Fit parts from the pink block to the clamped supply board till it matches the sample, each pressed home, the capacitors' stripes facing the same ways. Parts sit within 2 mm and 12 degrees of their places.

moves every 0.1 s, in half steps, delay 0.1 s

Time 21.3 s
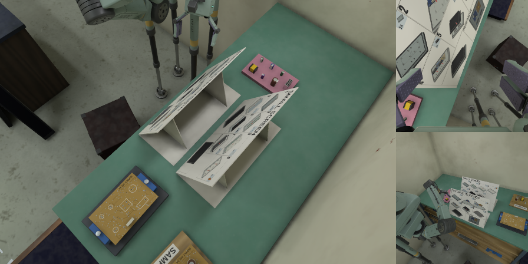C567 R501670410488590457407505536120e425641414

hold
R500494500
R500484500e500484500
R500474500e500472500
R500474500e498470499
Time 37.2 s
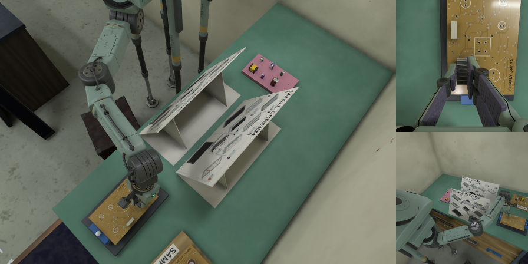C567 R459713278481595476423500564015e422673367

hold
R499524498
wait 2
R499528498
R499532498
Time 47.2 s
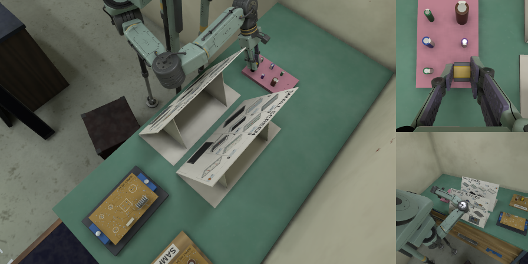C567 R565711424532590471433500426027e480672381

R452410528503526505500e493412525
R440412533505530506500e491422524
R429414527507534504500e486438519
R423422515507536504500
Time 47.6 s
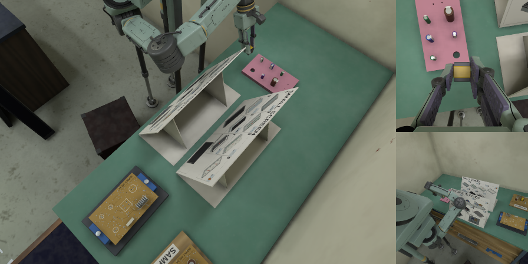C567 R553693430523592468419500441027e478656385

R414428496505538506500
R411434478505538506500
R412446460503536503500e434470483
R409456448503534503500e416470480
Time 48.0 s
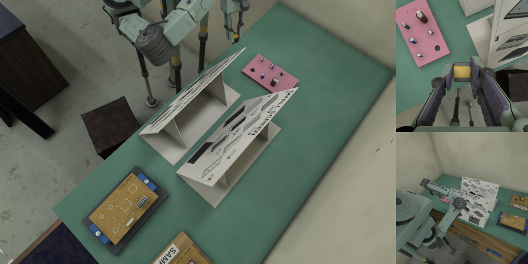C567 R535678426513593467406501465027e468648383

R412464439501530502500e404470480
R412468430501530502500e392470483
R416474425501528502500e387476486
R417480421499526502500e388484492
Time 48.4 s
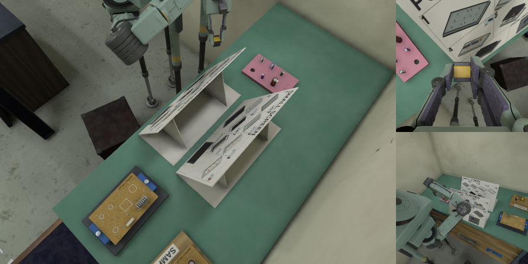C567 R516672412506594466401500485027e446643380

R422484419499524502500e390492497
R423486415500522500500e391496501
R423488413500522500500e396500505
R425492413498522501500e405502512
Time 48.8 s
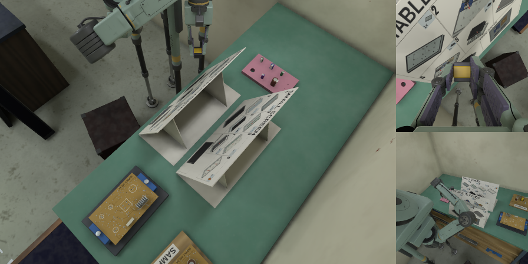C567 R500669395500594466400501501027e423642380

R428494412498520501500e412506516
R428494412498520501500e418508518
R428494412498520501500e426508518
R428494412498520501500e432508520
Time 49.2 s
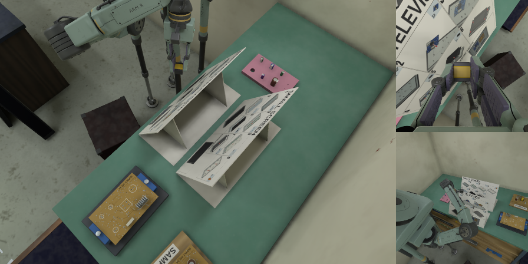C567 R485667377495594466401500516027e406644383

R428494410498520501500e438510519
R428496410498520501500e447512518
R432500411498518499500e456514514
R435502410498518501500e464514510
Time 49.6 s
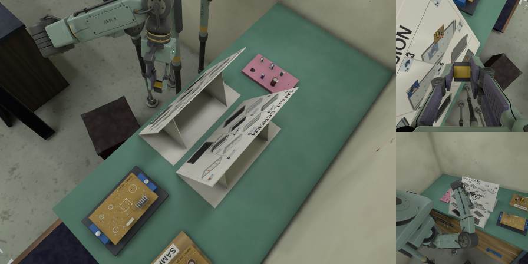C567 R470667358490594466404500529027e394646387

R436504406498518501500e473514507
R438506407498518501500e480514505
R439510403496518501500e485514502
R441512401496518501500e493514496
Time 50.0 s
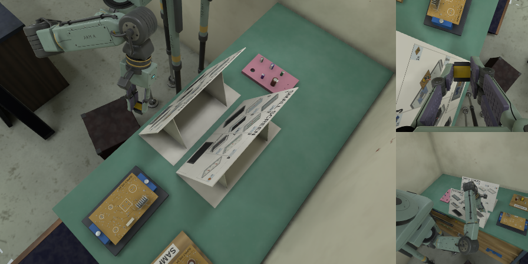C567 R456668338485593467409500542027e389650387

R449518404496518501500e500514492
R456524402495516503500e508514488
R461532399495516503500e516514482
R469538401495514503500
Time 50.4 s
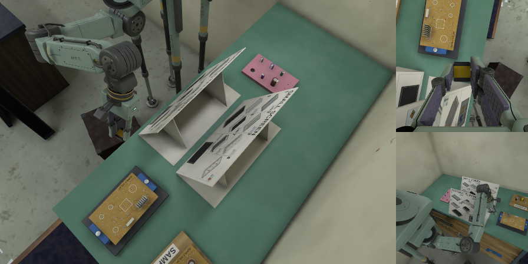C567 R446673317480592468415500553027e391652385

R481548403495512503500
R495556405495510503500
R504564407495508503500
R511568412495506503500
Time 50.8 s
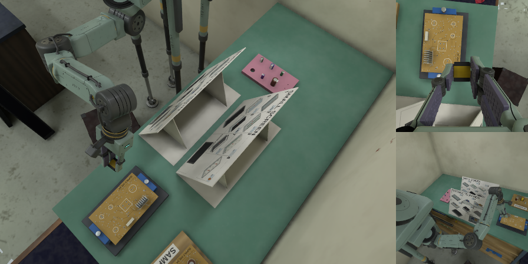C567 R443684297475591468420499560027e399659378

R514570417493504502500e549532468
R514568423493504502500e550530473
R511556441
R510548457498502501500
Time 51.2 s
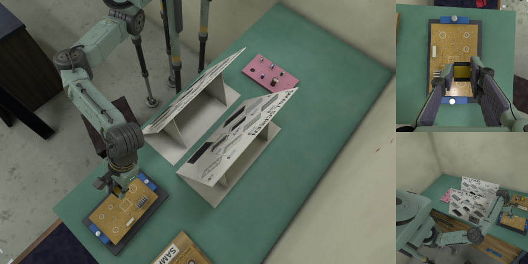C567 R444698281473590467422500563027e409665372

R510542472498502501500
R508544479
R505544489
R501540496
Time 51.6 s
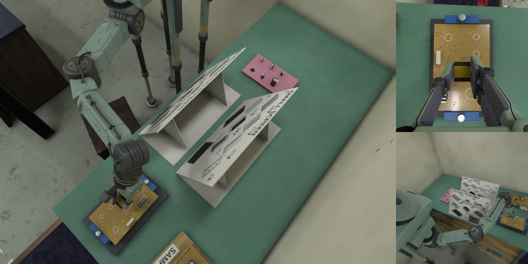C567 R445707276472590466423500564027e412670370

R501526498
hold
hold
R501498502
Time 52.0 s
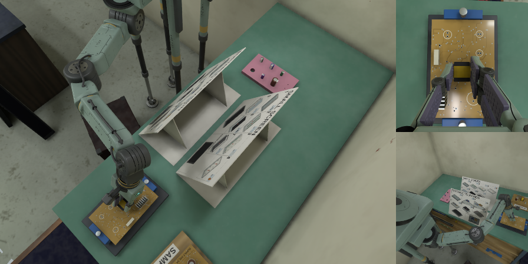C567 R445711276472590466423500564027e411672369

hold
hold
R500504500
R499510502
R498512501
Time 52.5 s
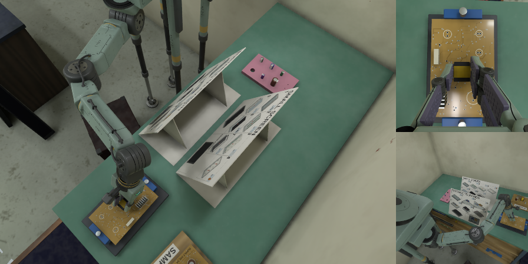C567 R445711276472590466423500564027e411673370

R498512499
R500514500
R500518500
R500520500e496502501
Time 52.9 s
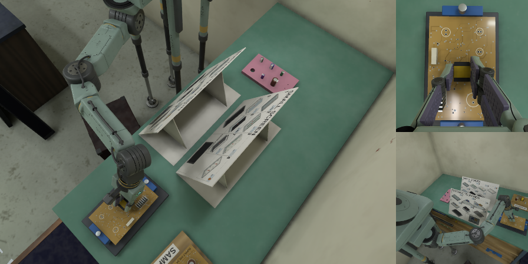C567 R445714276472590466423500564027e410674369

R499524498
R499526498
hold
hold
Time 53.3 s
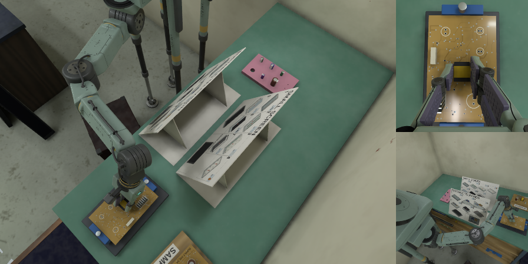C567 R445714276472589465423500564027e410674370

R501516498
R500506500
R500500500
R502496501
hold
R502494501
hold
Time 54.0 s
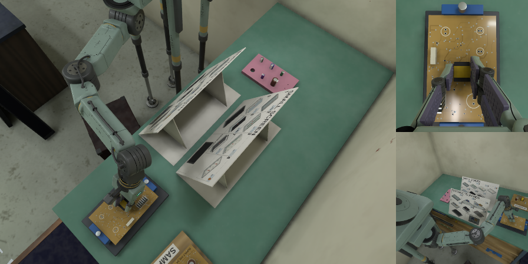C567 R445714276472590466423500564027e410673370

hold
R502496501500502500511
R502498501
hold
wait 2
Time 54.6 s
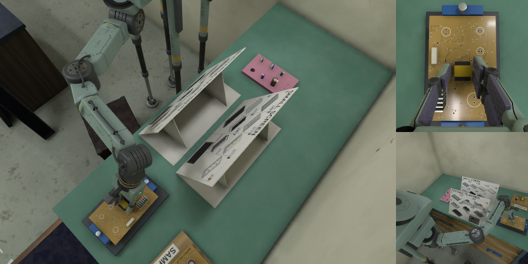C567 R445714276471589466423500564038e410673370

hold
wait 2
R499478502
R498452506500498500500
R493428523
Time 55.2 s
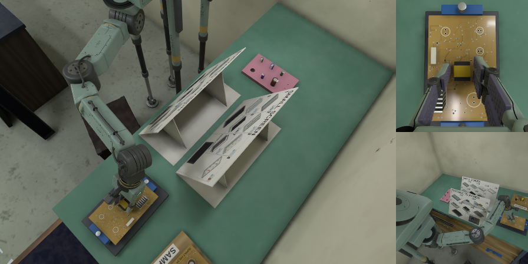C567 R445711277472590466423500564038e410671370

R485416544497496503490e462454524
R481414563494494505500e442448533
R479416577494494505500e436450540
R482426584496492505500
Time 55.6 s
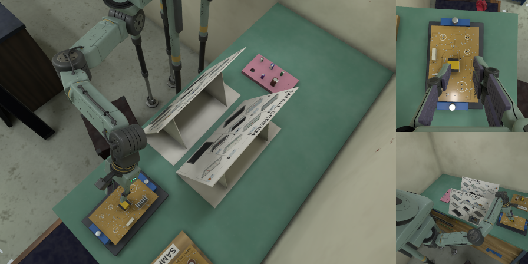C567 R442694287471588462421500561031e400661376

R485430587496490505500
R496438591497488503500
R511444599498484501500e454468543
R524452603498480501500e461470541
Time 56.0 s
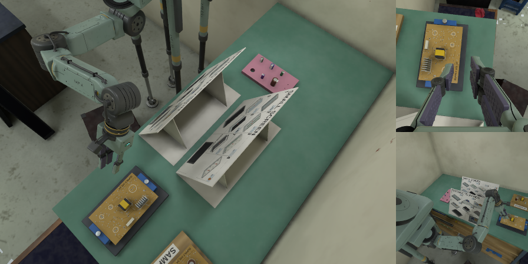C567 R441679306472585456416500555028e388654386

R534460604498478501500
R544470600499478502500
R550476598501476502500
R557482596502474501500e497486510
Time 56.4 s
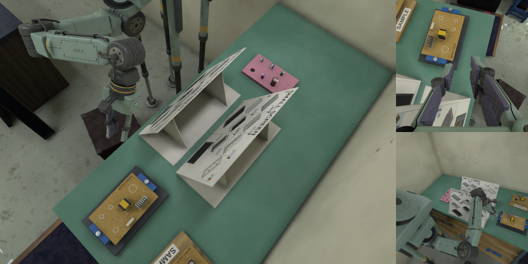C567 R448671327478584450408500540028e383651391

R563488598502472501500e502486507
R569492597502472501500e513486500
R571496592502472499500e521490492
R574500590502472499500e527490487
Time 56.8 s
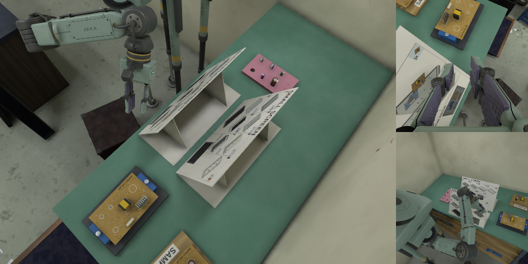C567 R462669348488583446402500521028e385648391

R576502589502472499500e534488483
R580504590502470499500e543486481
R578506588504470499500e549484483
R578506588504470499500
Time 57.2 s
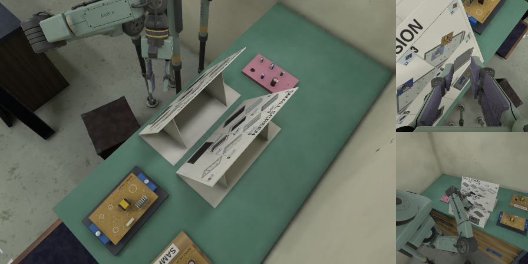C567 R477669366499584446400500501028e393645388

R578506588502472499500
R580504588502472499500
R580506588502470501500e570472489
R579506586502470501500e574476490
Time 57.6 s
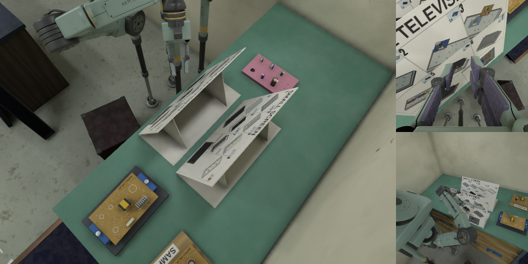C567 R494670385510585448402500480028e407639385

R577506585504470499500e590498476
R579508586504470499500e598502479
R582510584502470499500e606506481
R582510584500470500500e608508488
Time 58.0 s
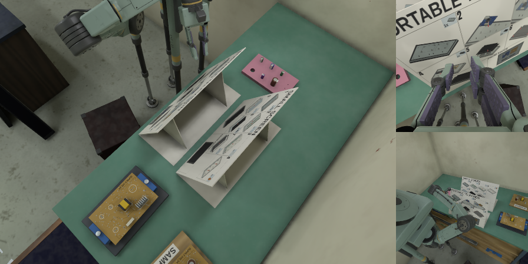C567 R510672403520585452408499460028e427638382

R582512582501468498500e604508495
R583516579501466498500e609520499
R586518577499466498500e605522504
R587524572499466498500e603532505
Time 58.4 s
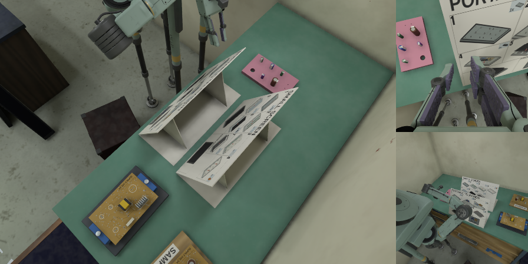C567 R527675420531585458420499440028e450641382

R589528566497466495500e600540506
R591536558497464495500
R592544548496462493500
R592554529495462490500
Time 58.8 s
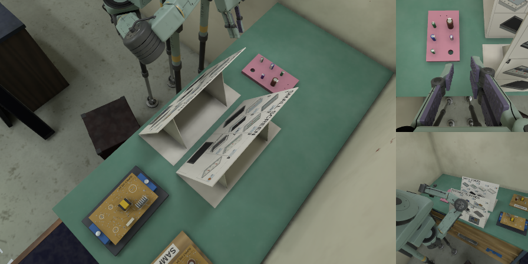C567 R547681434543584465438499422028e469648384

R590564512494462486500e542580483
R590572499492462483500e533596474
R584576491494464484500e514586473
R572570490494468484500
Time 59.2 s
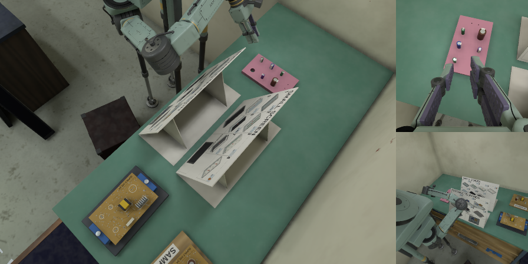C567 R565695437558578475461499408028e476664381

R557562490496474486500
R536554492498484491500
R519546493499492496500
R506528495
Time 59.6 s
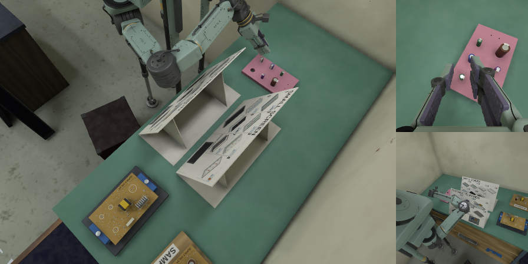C567 R576707436567573483476500403028e476674378

hold
R501500498501500498500
R501500498
hold
